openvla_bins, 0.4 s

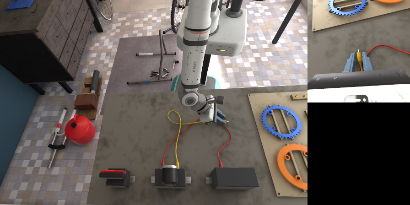R 300 74 776, 76 46 46, -22 85 -49, 19. Camera 1635, -12 -51 -85

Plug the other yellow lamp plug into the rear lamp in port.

129 129 132 128 128 127 43
